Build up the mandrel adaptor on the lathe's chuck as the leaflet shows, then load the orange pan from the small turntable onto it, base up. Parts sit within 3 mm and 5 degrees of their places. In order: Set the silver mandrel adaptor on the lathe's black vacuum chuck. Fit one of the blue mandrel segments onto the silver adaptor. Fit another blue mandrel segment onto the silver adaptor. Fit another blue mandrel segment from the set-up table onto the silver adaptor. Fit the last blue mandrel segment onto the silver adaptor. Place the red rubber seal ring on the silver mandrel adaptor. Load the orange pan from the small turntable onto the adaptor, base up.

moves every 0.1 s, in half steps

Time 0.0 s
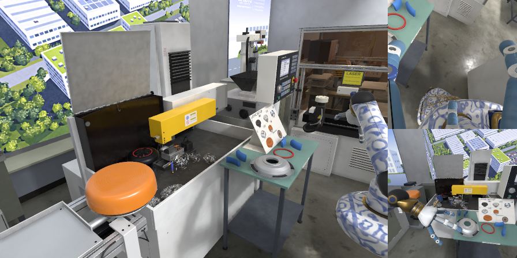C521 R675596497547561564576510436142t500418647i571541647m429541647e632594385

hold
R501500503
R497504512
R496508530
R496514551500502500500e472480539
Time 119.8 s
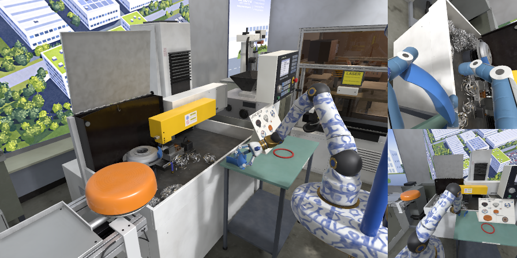C521 R551661543409541491471455584080t500437646i516510641m448532645e640566521

B499545501
B499542500
B499539500
Rt501528499i501500501 B499536500
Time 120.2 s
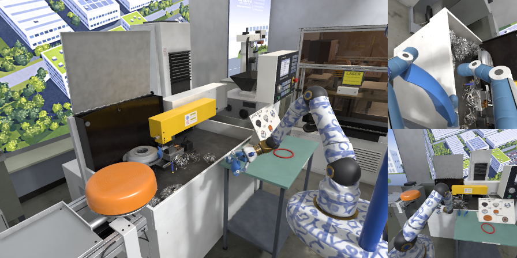C521 R540660529409541490471455584078t500437646i514509640m448532645e629566507

B499532500
Rt501527499m527466496 B500528500
B500523500
B499520500
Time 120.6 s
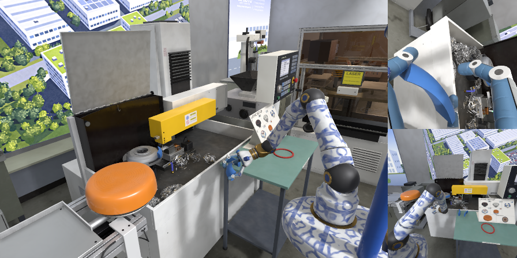C521 R532661519409541490471455584079t500437646i515509641m448532645e622566497

B499515501
Rt501526499i501501500m526466496 B500511500
B500507500
hold
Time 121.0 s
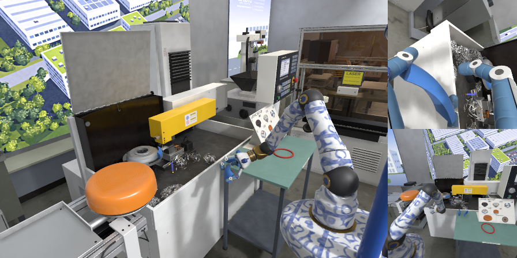C521 R529661515409541490470455584080t500437646i516509641m448532645e618566493

B502501500
Rt501528499i499499500m528466496 B506500500
B510501500
B514501500
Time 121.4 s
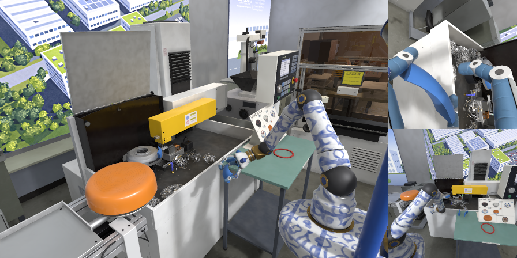C521 R527661516409541490470455584079t500437646i516509641m448532645e616566494

B518502500
B522503500
Rt501527499m527466496 B525503499
Rt501526499i501501500m526466496 B528503499
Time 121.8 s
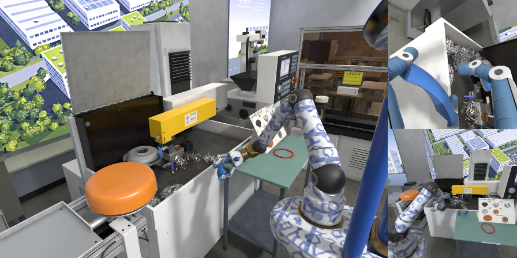C521 R519661521409541490471455584079t500437646i515509641m448532645e609566499

B532504500
B535504500
B538504499
Rt501527499i499500500m528466496 B541505499
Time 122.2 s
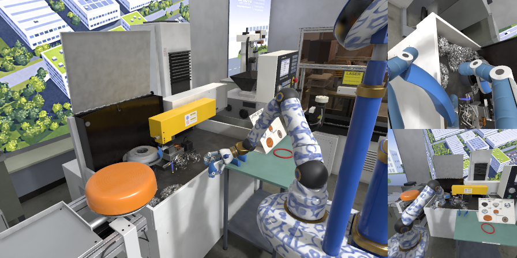C521 R507660529409541491471455584080t500437646i516510641m448532645e596566507

B542505500
B544505500
B546506499
B548506499
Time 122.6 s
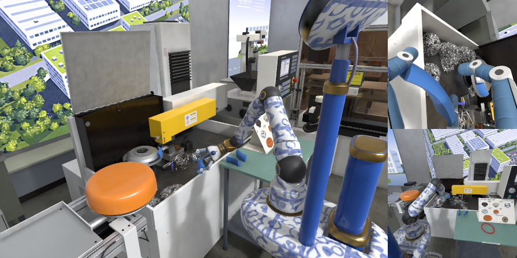C521 R492661539409541491471455584079t500437646i515509641m448532645e581566517

B549506500
B548506500
B549506499
Rt501526499i501500500m527466496 B549506499
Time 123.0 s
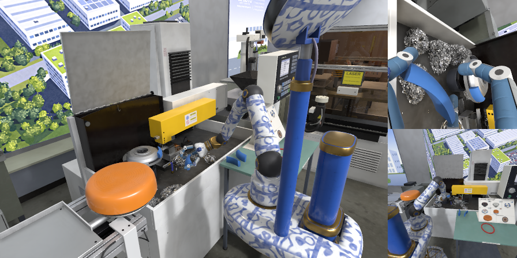C521 R474660550409541491471455584079t500437646i515509641m448532645e563566528

B548505499
B548505499
B547506500
Rt501527499 B545506500
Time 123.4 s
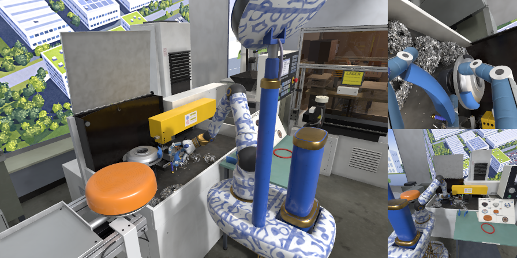C521 R457661561409541491471455584080t500437646i516509641m448532645e546566539

Rt501527499i499499500m528466496 B544505499
B541505499
B539505500
B537504500
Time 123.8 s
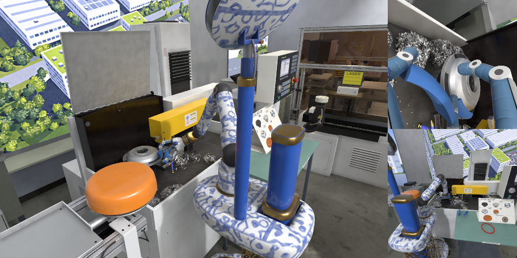C521 R441661571409541491471455584079t500437646i515509641m448532645e531566548

B535504499
Rt501526499i501501500m527466496 B530504499
B527503500
Rt501525500i502501501m526467497 B524503500
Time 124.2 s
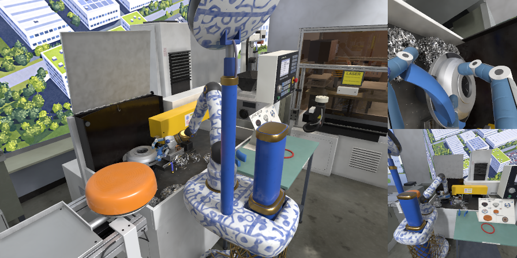C521 R430661578409541491471455584079t500437646i516509641m448532645e519566556

B520502500
Rt501527499i499500500m528466496 B516502500
B512502500
B509501499
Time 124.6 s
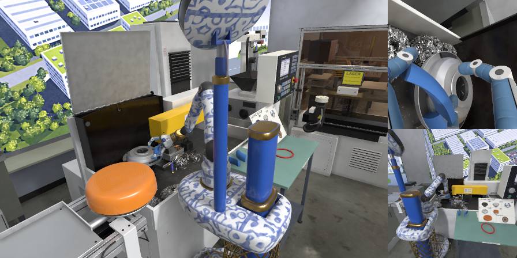C521 R424661582409541491471455584080t500437646i516510641m448532645e513566559

hold
hold
hold
hold
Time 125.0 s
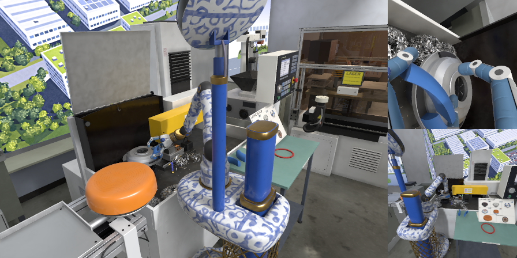C521 R423660583409541491471455584079t500437646i516509641m448532645e512566560

Rt501526499i501500500m527467496
hold
hold
R497498501
R487496502500504500500
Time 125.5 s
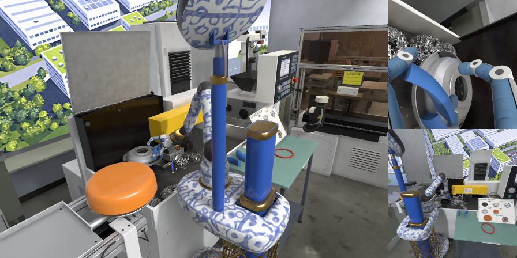C521 R423660583409541491471455584080t500437646i516509641m448532645e512566560

R473490503500508500500
R450482503501518503500t501527499i499500499m528466496
R429474502501526503500
R416468497501534503500
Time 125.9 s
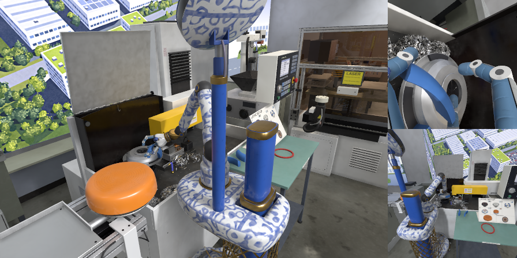C521 R413657584408540502482454587079t500437646i516509641m448532645e508565558

R410464491501540503500
R422468494502544501500t501528499i500499500m529465495
R438472507502546501500
R455482536501548498500
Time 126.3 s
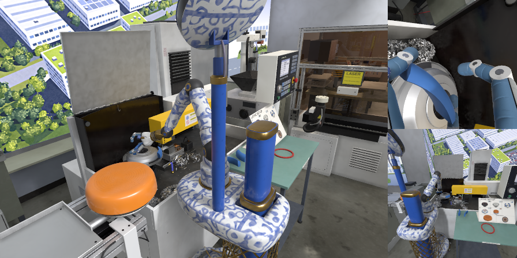C521 R397651584412538528508454588079t500437646i515509640m448532645e495560550

R469494565499550495500
R483504592497550494500
R493510610497552494500
R502514619495556492500
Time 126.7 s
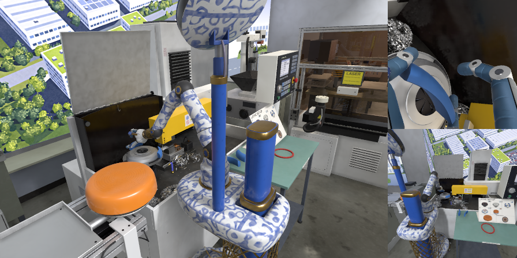C521 R393652603429543556537455581079t500437646i515508640m448532645e482562545

R506514615495558492500
R511514607495558492500
R516514602492560493500
R516512586493556496500t501527499m529466496
